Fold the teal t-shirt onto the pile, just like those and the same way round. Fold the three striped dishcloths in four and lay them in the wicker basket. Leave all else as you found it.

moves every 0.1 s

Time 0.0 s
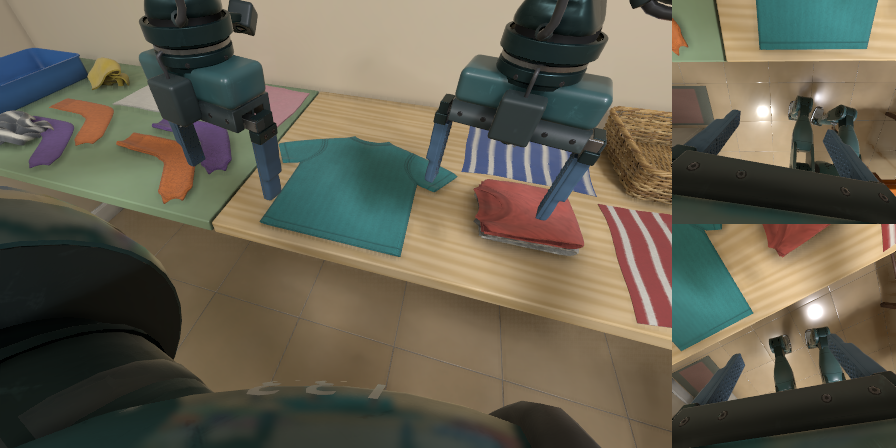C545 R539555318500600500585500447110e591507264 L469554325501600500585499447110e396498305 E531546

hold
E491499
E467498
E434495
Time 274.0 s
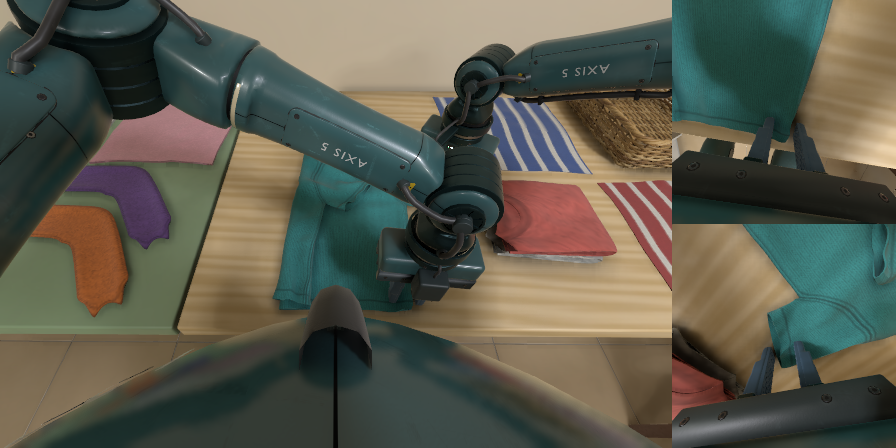C551 R544602353496600503416495553027e594517302 L523602300495600500599505491027e457522314 E500552

R500506501 L499505500
R500505500 L499504500
L500504500
R500504500500500500500 L500503500
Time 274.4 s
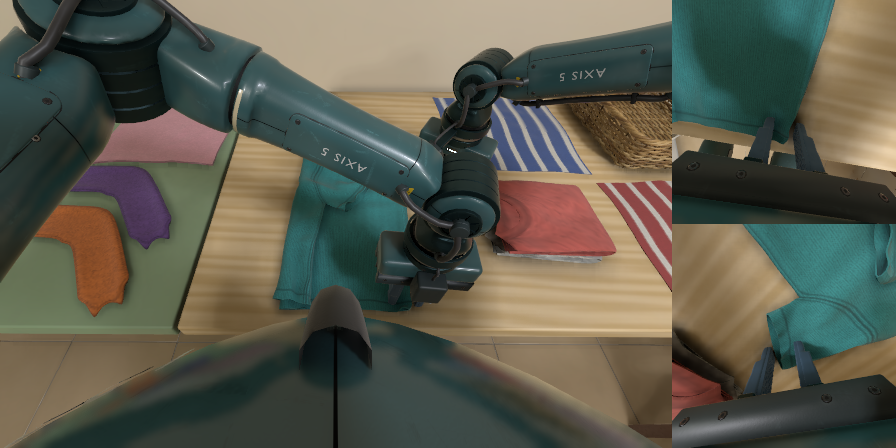C551 R544603353496600503416494553027e594517303 L523604300495600501600505492026e457523314 E500552

hold
hold
R500503500
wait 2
R500503500500500500495 L499502500500500500495
R499503500 L498502500
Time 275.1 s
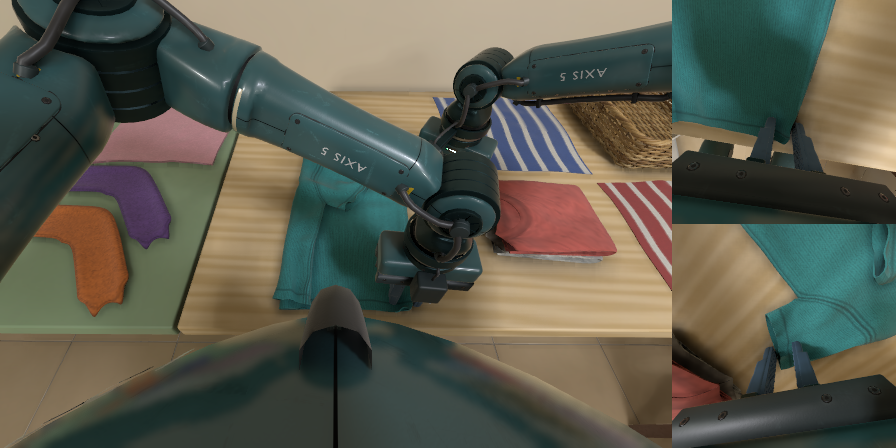C551 R544603354495600504416494553022e595517302 L523603300495600501600505491022e457523314 E500552

R499503500499500500495 L498502500500500500494
R498503501 L497502500
R498503501500500499495 L497503500499500500494
R498503501 L497503501
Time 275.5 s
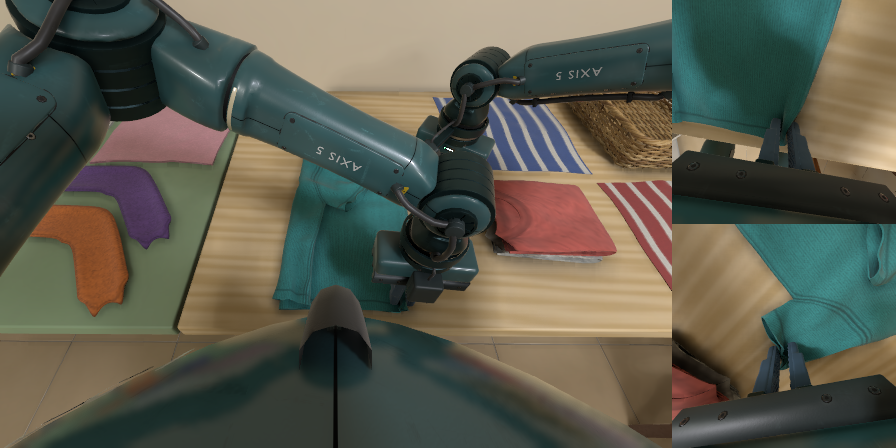C551 R543603354495600504416494554012e594517303 L522603300495600500600505491011e456522314 E500552

R498503501499500500496 L498502501500500500497
R498503501499500500500 L497502501
R498504501500500500497 L497503500500500500497
R498503501 L496503500
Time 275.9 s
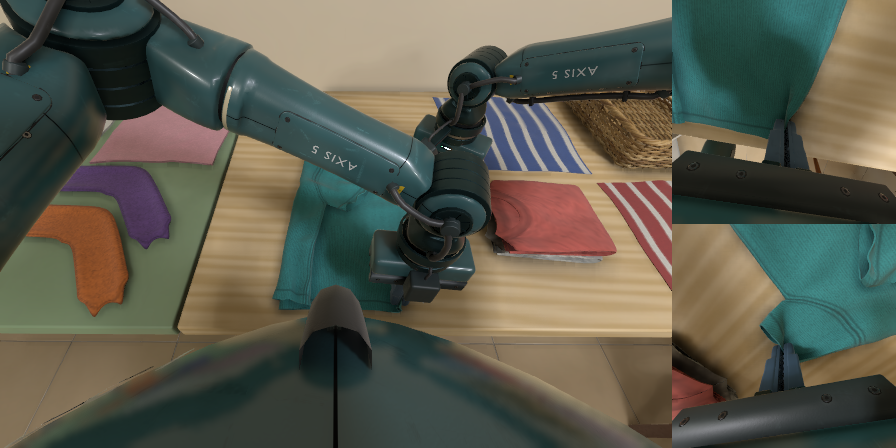C551 R542603355495600504416494554003e593518304 L521603300495600500600505491003e455522314 E500552

R498503501 L497502501
hold
hold
L499503500
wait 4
L499502500
hold
hold
L499503501
hold
hold
hold
L499502500
hold
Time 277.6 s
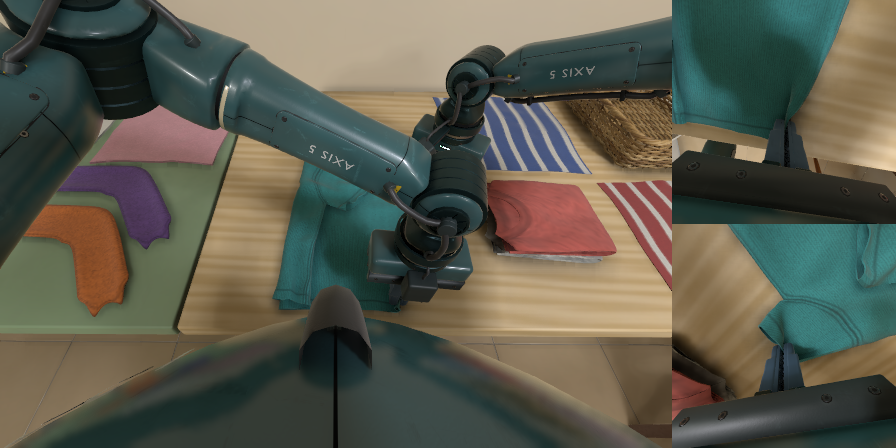C551 R542603355495600504416494554003e593518304 L520603300495600500600505491003e454522314 E500552

hold
L499503501
hold
hold
hold
hold
L499502500
hold
hold
L499503501
hold
hold
hold
hold
hold
L499502500
hold
hold
L500503501
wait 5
L499502500
hold
hold
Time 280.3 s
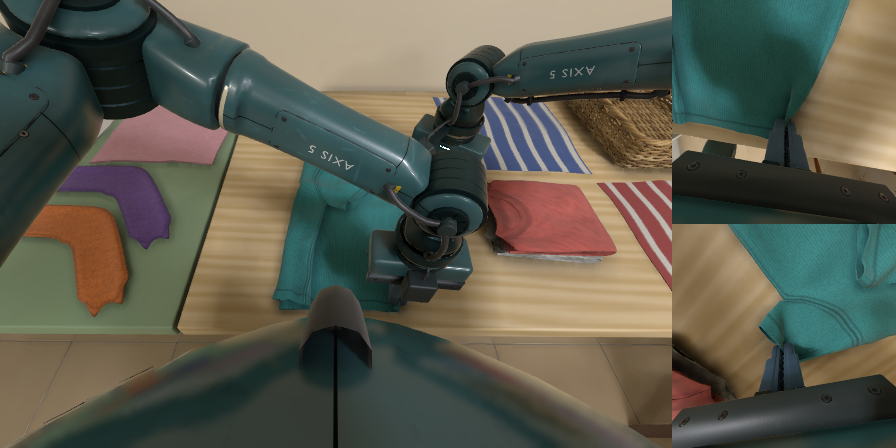C551 R542603355495600504416494554003e593518304 L520603300495600500600505491003e454522314 E500552

L500503501
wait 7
L499502500
hold
hold
hold
R500500500499498499500 L501501501500500499500
R500497500499496499500 L502500500
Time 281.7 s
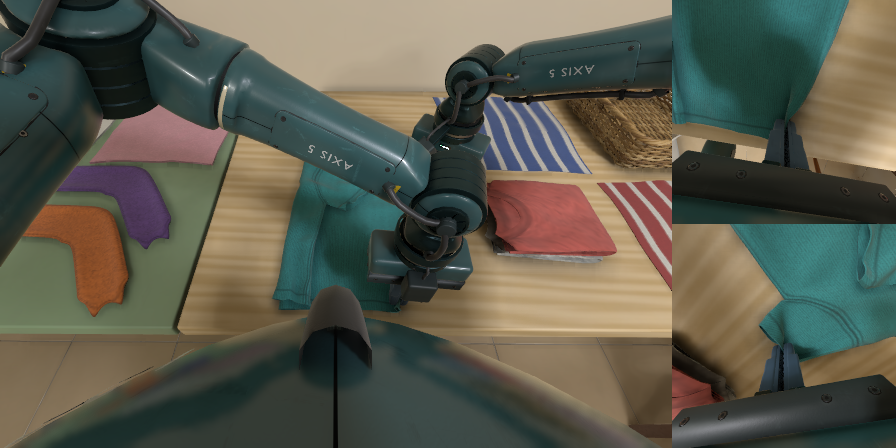C551 R541603355496600503415495552003e592517304 L520603300496600500600504491003e454522314 E500552

R498492500499494499500 L504498500500500498500
R497487500499492498500 L504496500500500497500
R495483500499491497500 L503494500500500497500
R492482501498490497500 L501493500500500497500
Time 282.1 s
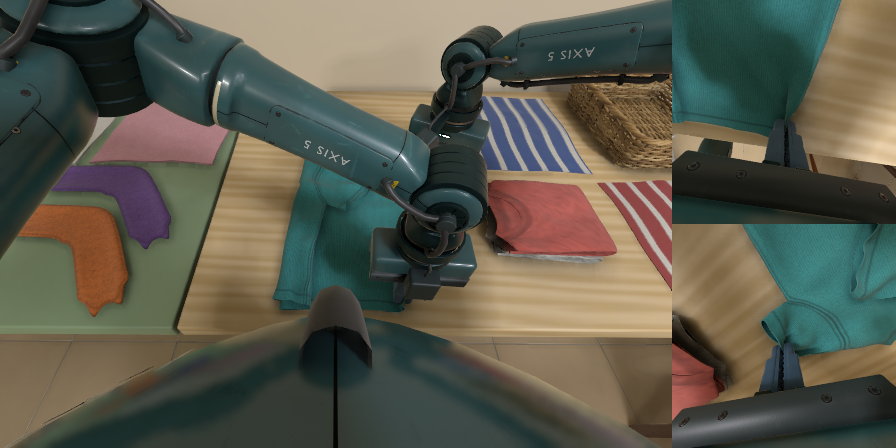C551 R540597355499600501409498542003e591515304 L522601299499600500600501491003e453522314 E500552

R490482501498489498500 L500492500500500497500
R488484501498488498500 L498492500500500496500
R486485501499488497500 L496493500500500496500
R484485501499489497500 L495493501500500496500
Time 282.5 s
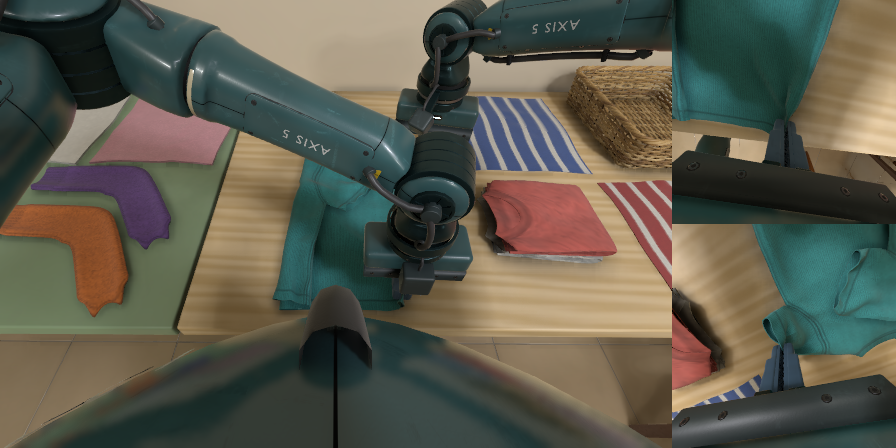C551 R535590355502600499403503526003e586513306 L521598299505600500600495491003e449520315 E500552

R482486501499489497500 L494494501500500497500
R480488501498489497500 L494494501500500497500
R479490502498489497500 L492495501500500497500
R479492502499489498500 L491495500500501496500
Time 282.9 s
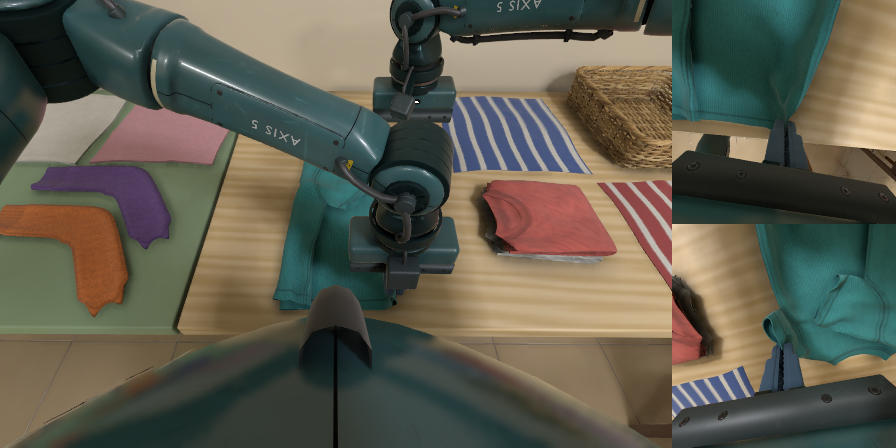C551 R526585356507600497401507510003e578511308 L518595300510600500599490491003e443519315 E500552

R478493501499489498500 L491496500500500496500
R478495501499489498500 L491497500500500497500
R477498501498489497500 L491499501500500497500
R477500502498489497500 L491501501500500497500
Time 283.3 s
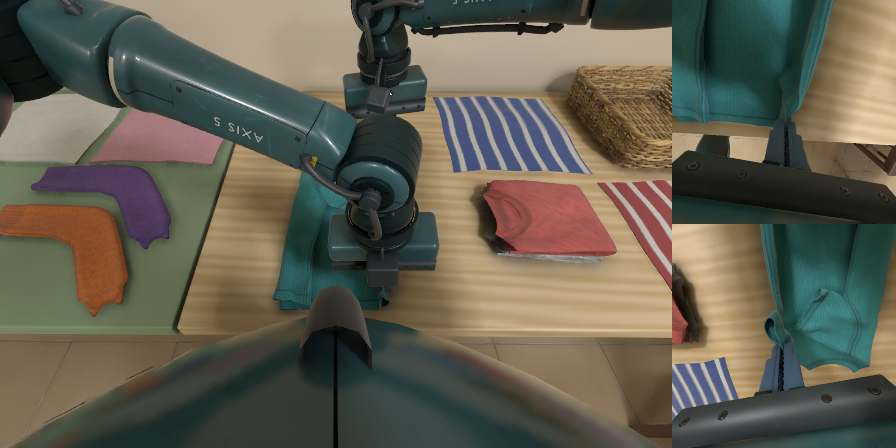C551 R516583356511599496401511493003e568511311 L514594300515599500599485491003e436519315 E500552

R478501502499489497500 L491502501500500497500
R479503501499489498500 L492503500500500497500
R480505501499489498500 L493503500500500496500
R480507502499489497500 L493503501500500496500
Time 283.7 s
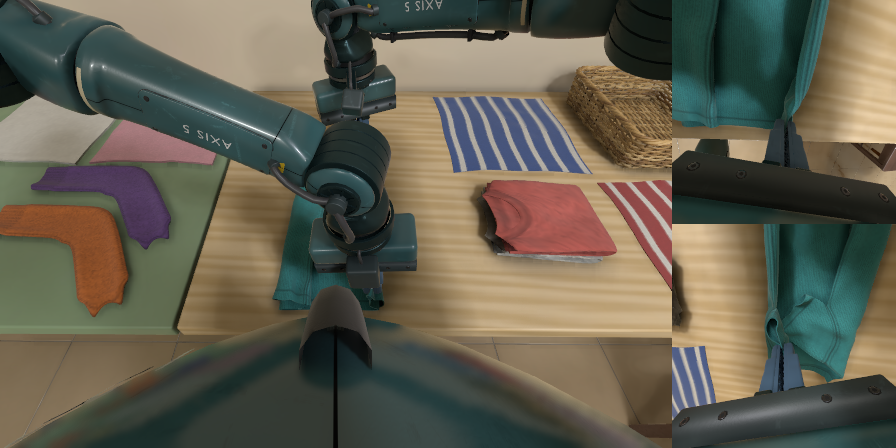C551 R508585357515599497404514477003e558514313 L511595300520598500598480491003e430520315 E500552

R482509502499489497500 L494503500500500497500
R484511501499489498500 L495503500500500497500
R486513501499489498500 L495504500500500497500
R487514501499489497500 L495505501500500496500
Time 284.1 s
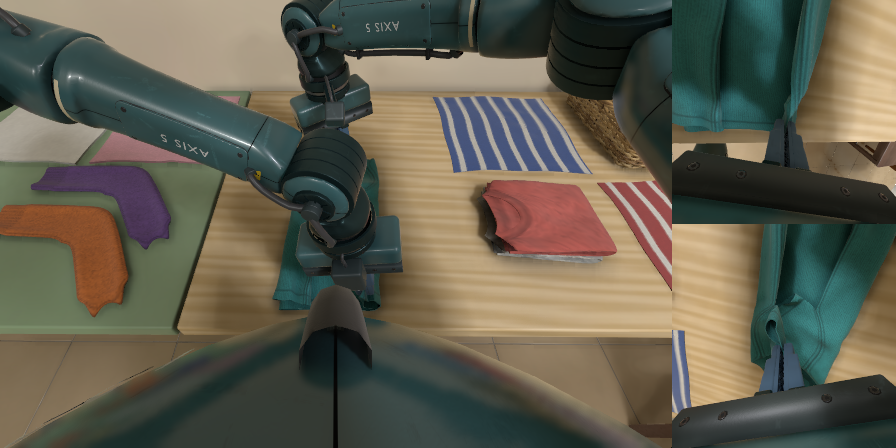C551 R501589358519598498409517461003e549518313 L508597300525597500597476491003e425522314 E500552

R489515500499489497500 L495506500500500496500
R491516500499489497500 L496506500500500497500
R494515501499490498500 L497506501500500497500
R497514501499491498500 L498506501500500497500
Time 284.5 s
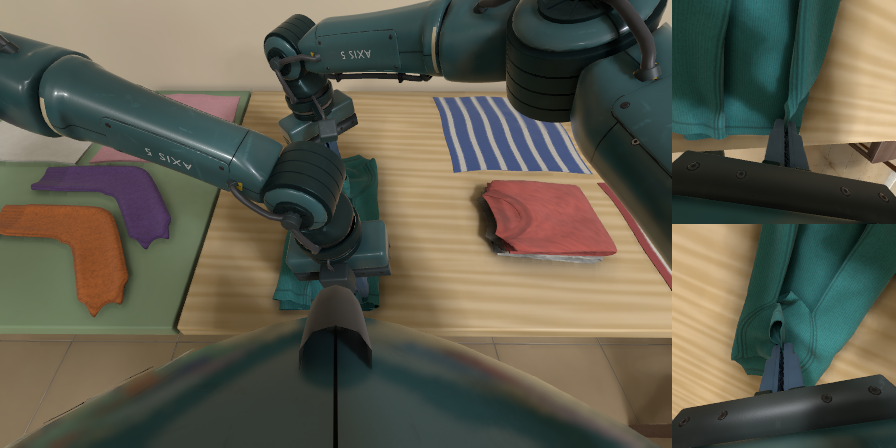C551 R498596358523597499417519448003e542523313 L507599300530596500595470491003e421524313 E500552

R499511500499493499500 L499505500500500498500
R499508499499495499500 L499504500
hold
R500501500
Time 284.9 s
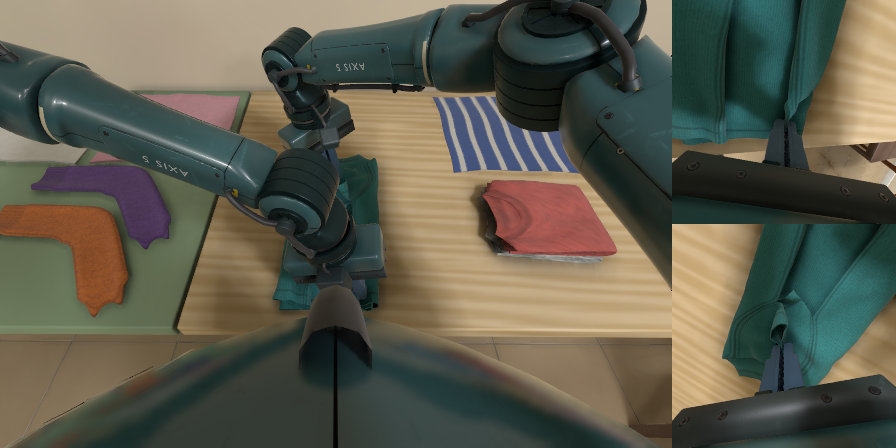C551 R497599358525597499421520442003e541525314 L506601300531595500595469491003e419526313 E500552

hold
hold
R498500500500500500507 L499500500500500499507
R496500499500500500514 L497500500500500499514
R496501499 L495500500500500500500
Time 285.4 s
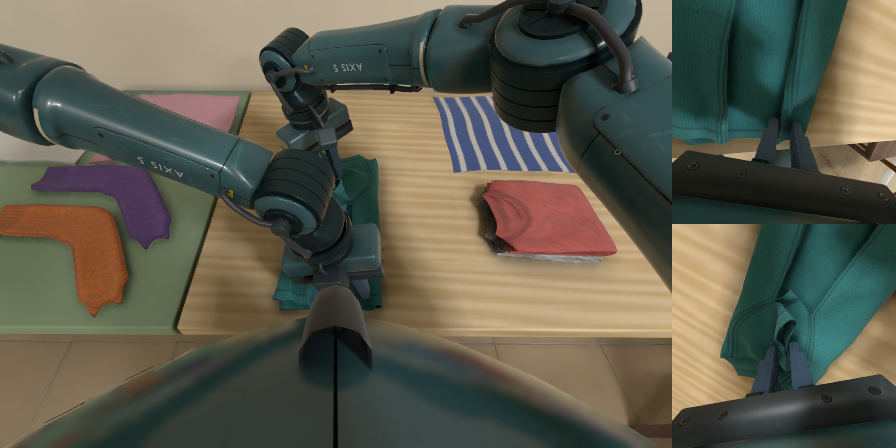C551 R496599358525597499421520442017e540525313 L506601300531595500595469491017e418526313 E500552

R496501499500500500508 L495500500500500500507
R496500499 L496500501
R496500498 L496500501
R495500498 L494500500
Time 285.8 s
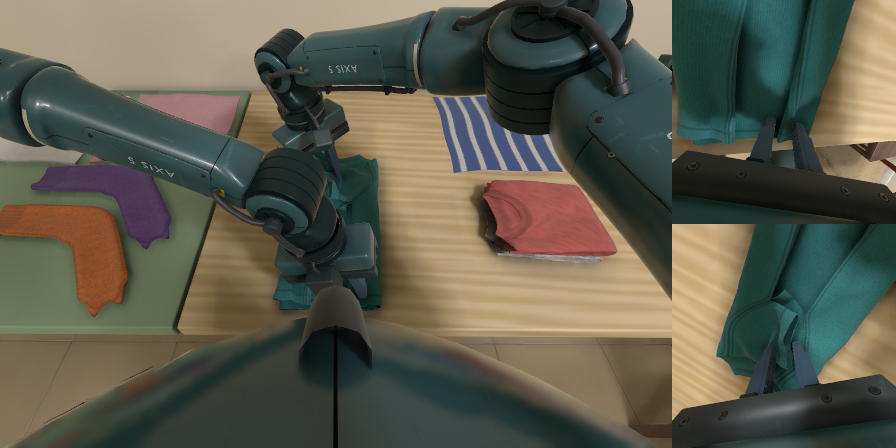C551 R495599357525597499421520442024e539526313 L504600301532595500595469491024e416526312 E500552

R493500498 L492500500
R492500498 L491500500
R492500498 L491500501
R492500498 L491500501e493495496
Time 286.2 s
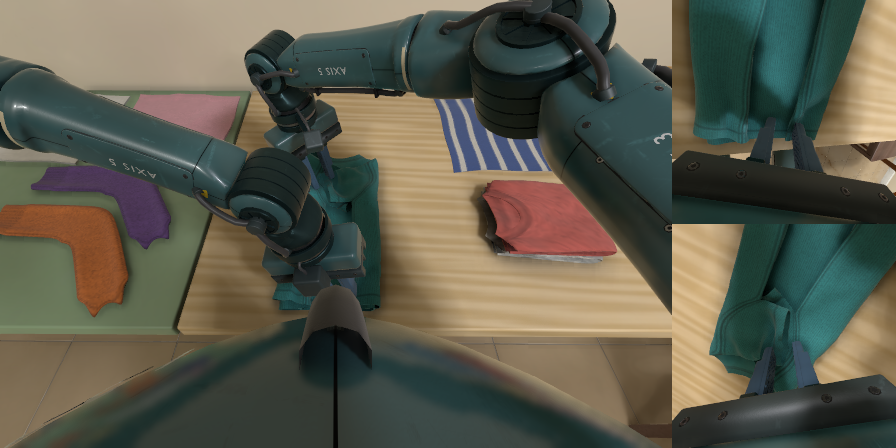C551 R491599356525597499421520442024e536526313 L500600301532595500594468491024e412526311 E500552

R492500497e493499498 L491500500e493495496
R493496497e492495498 L492496500
R493491498e493494498 L492492500
R493487498 L493487500
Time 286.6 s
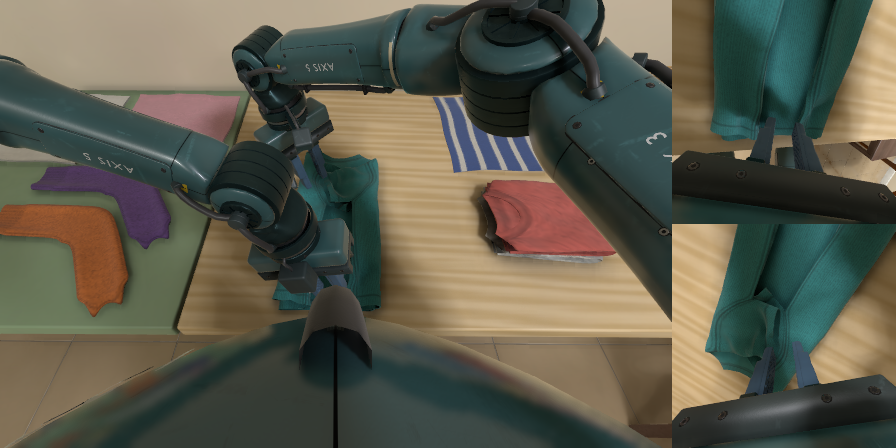C551 R488597355525597499421520442024e533525312 L497598301532595500594468491024e409523309 E500552

R495483499 L495483500
R497481499 L497481500
R498483499 L498482500
R500489500 L499489500
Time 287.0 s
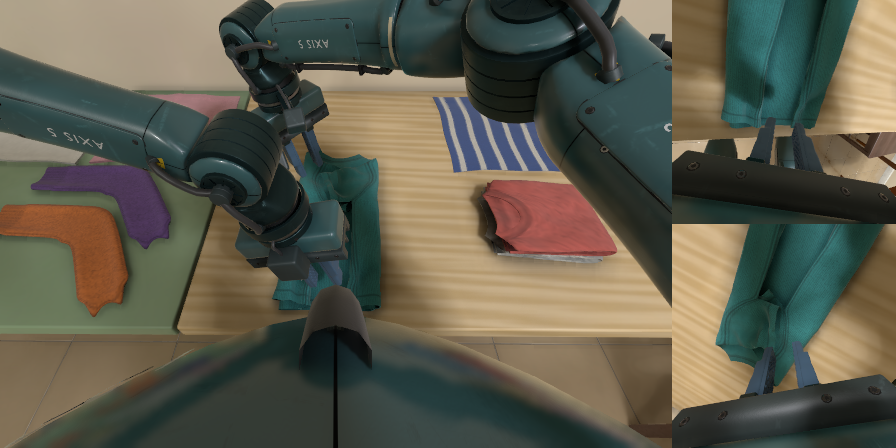C551 R487589355525597500421520442024e533521311 L495591301532595500594468491024e406519307 E500552

hold
hold
hold
R502499499500499501500 L498499500499499500500
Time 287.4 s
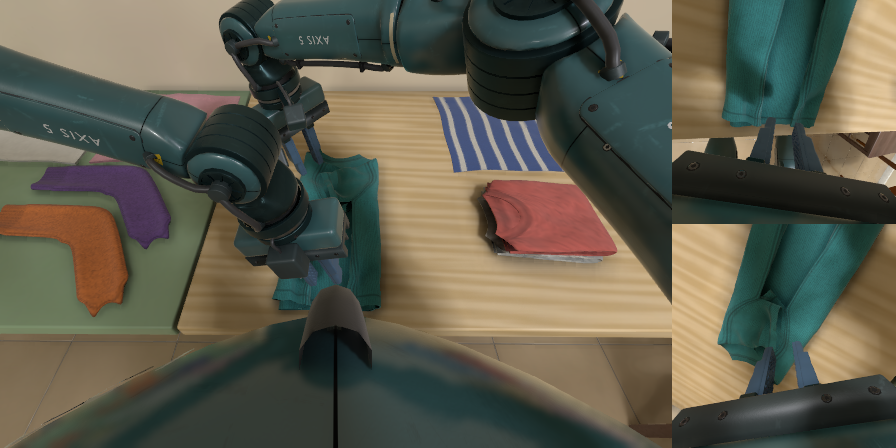C551 R487589355525597499421520442024e533521311 L495590301532595500595469491024e406519307 E500552

R506497498500498503500 L495497500499497500500
R509495498500496504500 L493495500498495499500
R512493496499495505503 L491494500497493498503
R514492494499494507500 L488493500496491498500
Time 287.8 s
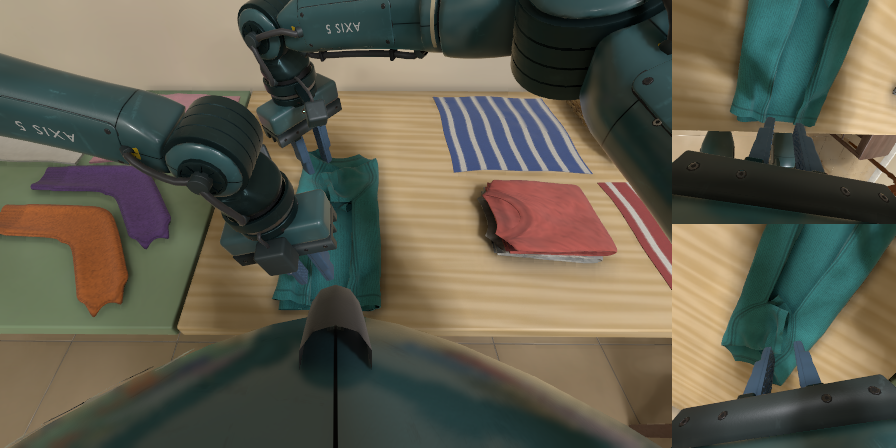C551 R491586353518598500423514437027e541517312 L492588301533594499594467501027e402519305 E500552

R516491493499493508500 L486493500496489498503
R517490491499491509500 L486492500496488497500
R518491490499491510500 L486492500495488497500
R517492489499491510500 L487493500495487497500
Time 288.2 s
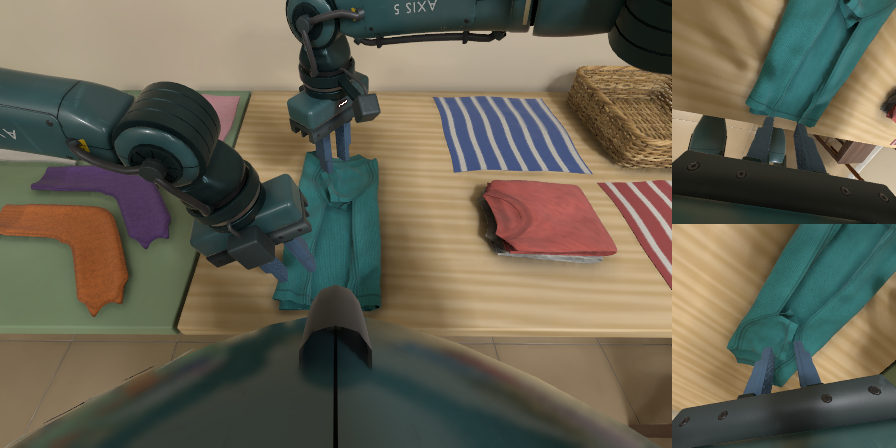C551 R499583350504600501430504428027e558513312 L486585301537593499591464519028e393519299 E500552

R515494488499491510503 L489495500495487497500
R514496488499491510500 L492497499495487497500e488499489
R513499488500491509500 L494499499495487497503
R513501486501491508500 L496500499495487497500
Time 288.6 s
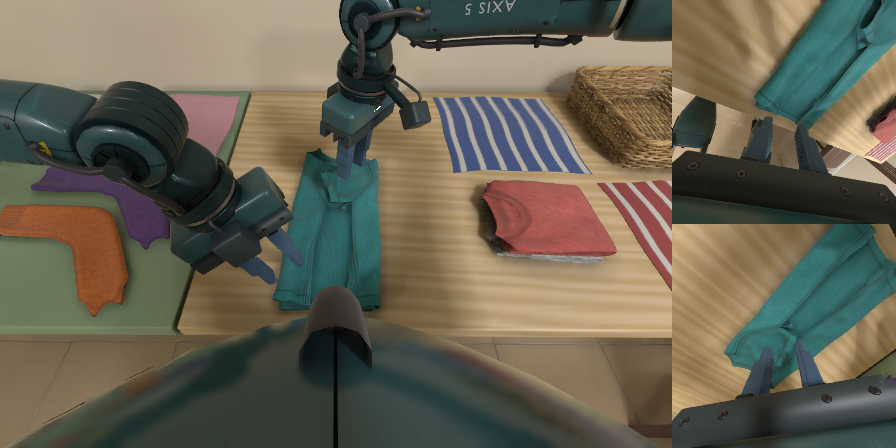C551 R504581344490600501441495419030e574513310 L483584301542591500584462539031e387520294 E500552

R511501484502491507500 L496501499495487498500
R510501481503492507500 L497501499495487498500
R509502479503492508500 L497501498495487497500
R508502478503492508500 L497501498495487497500
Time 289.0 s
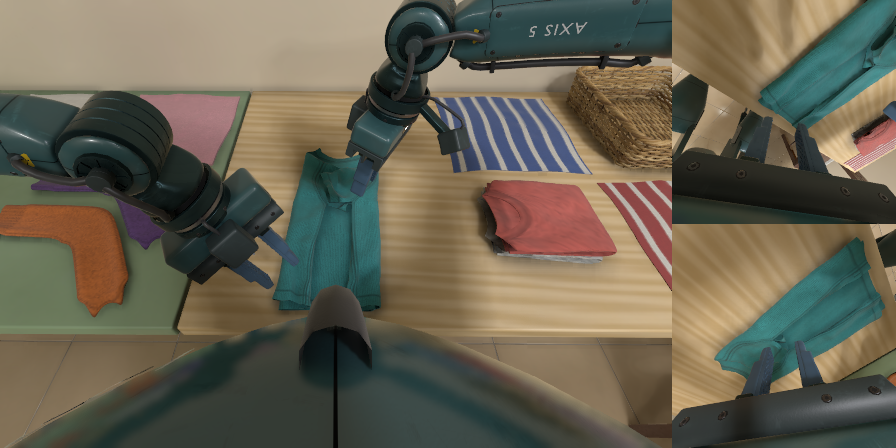C551 R509582336479598504452493412030e587514306 L481584300545589501573463557031e384521291 E500552

R507502477503492507503 L498501499495487497500
R506503476502491507500 L499502500495487497500
R504504476502491507500 L498502499495487497500
R502504477503492507500 L499502499495487497500
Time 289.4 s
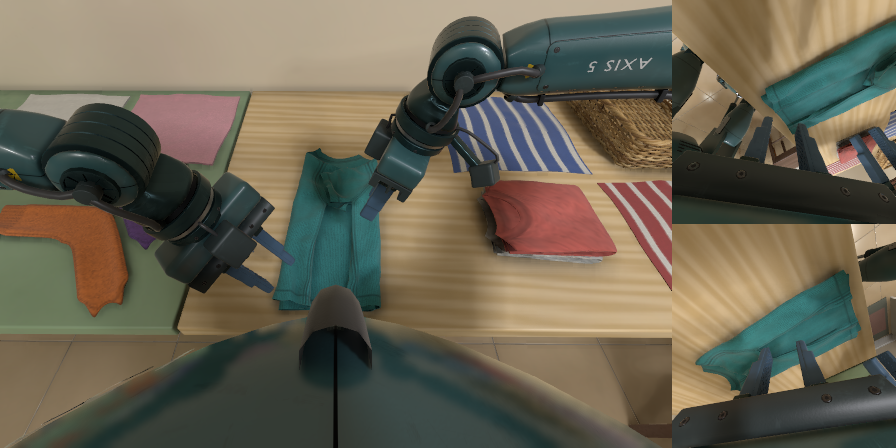C551 R511583326468595505464493407033e597517300 L481585300548588503559465573031e381523288 E500552

R500503478503492507500 L499502499495487497500e496500495
R499503480503492506500 L500502499494488498500
R497504480504492505500e510503493 L501502500494488498500
R497505481504493504500e509502494 L501504500494487498500
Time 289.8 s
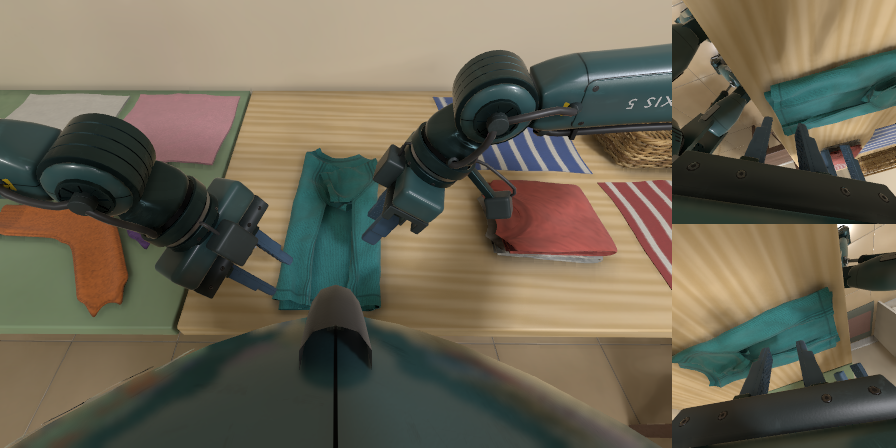C551 R510584317460591506476496403033e603519296 L481585300550586504543471585031e380523287 E500552

R497506481504493504500e507504495 L501506499494487498500
R497508481504493504500e506507496 L503506498494487497500
R496509481505493504500e505507497 L503507498494487497500
R496509481505493504500e505507497 L503508499494488498500
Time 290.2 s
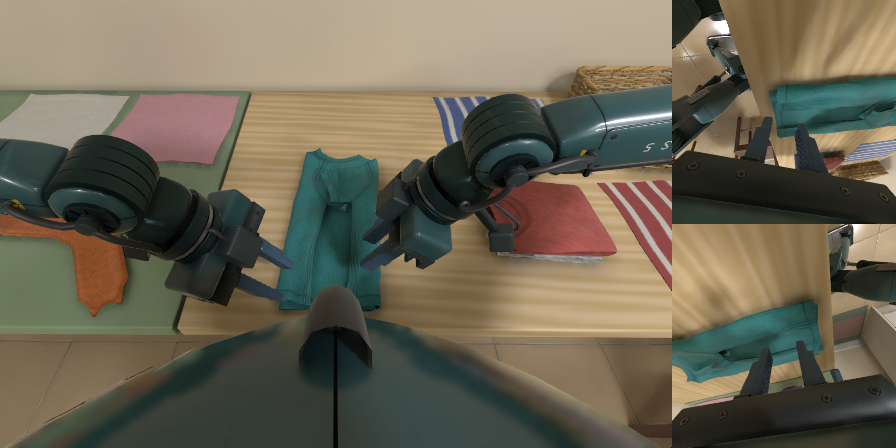C551 R508588309454588508486502401033e606522295 L482588299552585506525478594031e380526287 E500552

R496509480504493504500 L504509499494488498500
R496509482504493504500 L505509499494488498500
R495509483504494504500 L505508499495489498500
R496509486503495503500 L504507499496491498500
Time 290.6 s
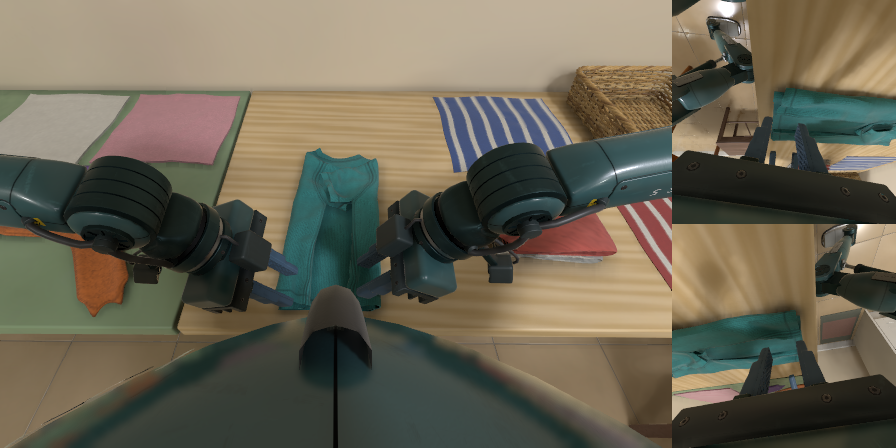C551 R506592301448585509495507400033e608525294 L484592299554584507508486599031e381529289 E500552

R497507488503495503500 L503506499496492498500
R498505491 L502505500497494499500
R498503493501498501500 L502503500498496500500
R499502497501499501500 L501502500499498500500
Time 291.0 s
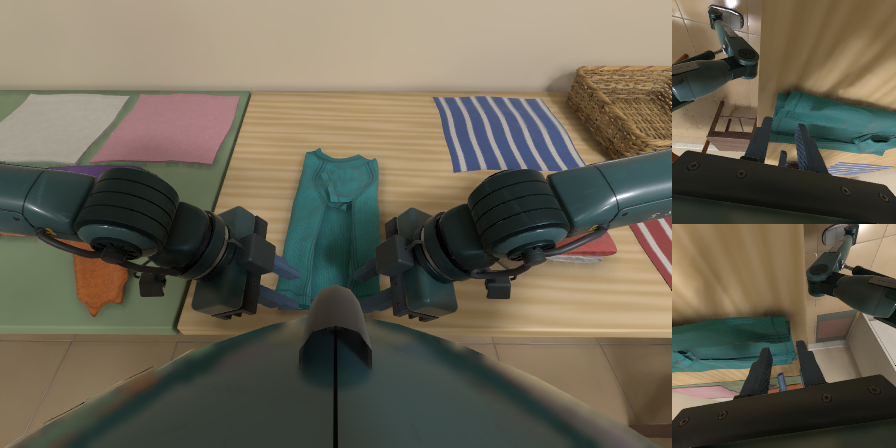C551 R505594298446584509499510401033e608528294 L485593298554584508501490600031e382531290 E500552

hold
R500500500
hold
hold
R500504500 L500504499
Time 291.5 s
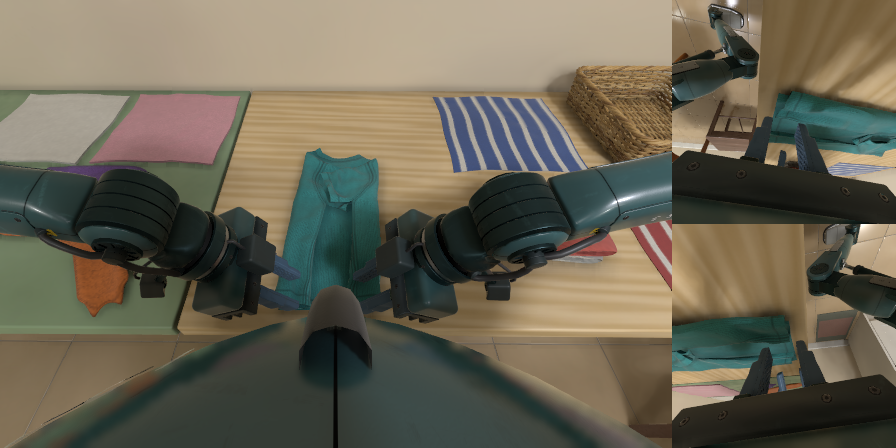C551 R505594298445583509499511401033e609529293 L485594298554584508500490599031e382531290 E500552

R500508500500499500500 L501508499
R500511500 L501510499
R500511501 L500510499501500500500
R500510501500500499500e498503503 L500510498
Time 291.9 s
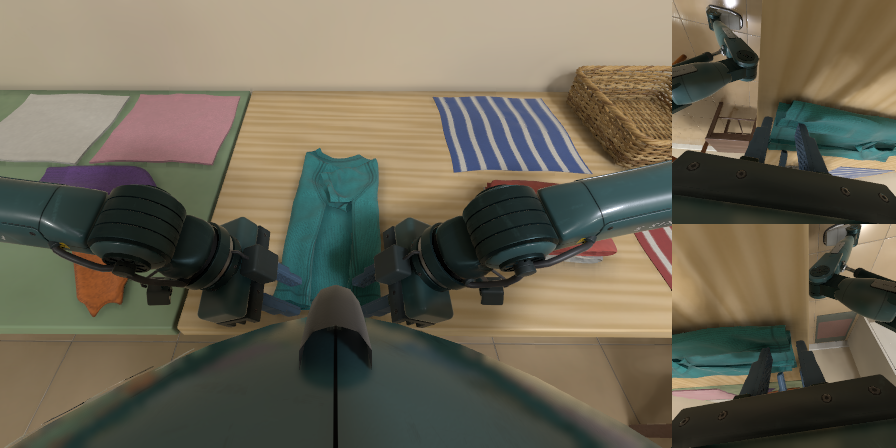C551 R505598298445583509500511401033e608532294 L485598298554584509501489599031e383534291 E500552

R500509501e498502503 L501509498
Re500502501 L500506499500500499500
R501502500
hold
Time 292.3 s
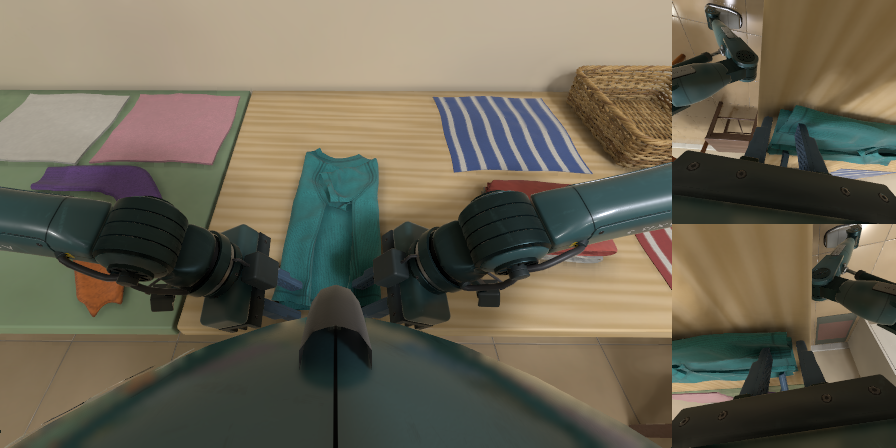C551 R506600299446584509500511401033e608532294 L485600297555583509500489599031e382536291 E500552

hold
hold
R500502500 L500502501
R500505500 L500505501
R500506500 L500506500
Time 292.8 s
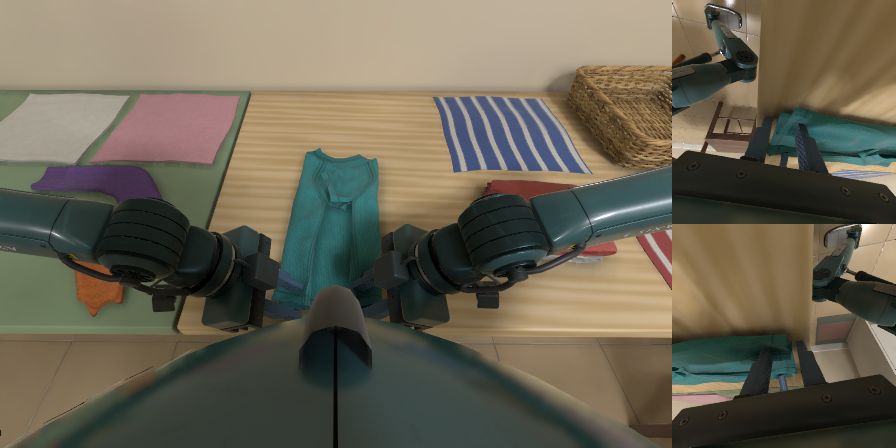C551 R506601299446584509500511401033e608533294 L485601298555583509501489599031e383536291 E500552

R500506500 L500506500
R500506500
R500505500 L500504500
R500504500
R500503500 L500503500
